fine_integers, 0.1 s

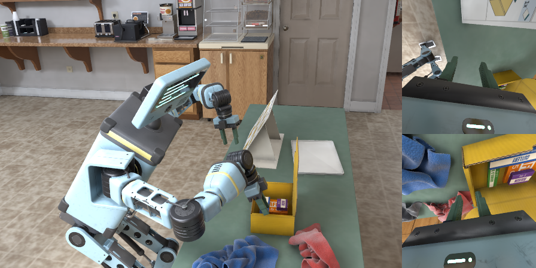R 585 -156 116, 43 0 -90, 0 100 0, 30. L 412 305 160, 20 -10 -98, 91 -34 22, 50. Base. Camera 608 -1392 952, -18 90 -40, 98 17 -5
58469,-15559,11562,9,26924,-53,2992,41241,30495,15963,24175,16758,1579,4979,0,0,0

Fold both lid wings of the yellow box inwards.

59001,-17059,12458,-2464,26785,730,4993,44156,29289,16163,23801,17145,871,4979,-3,0,0
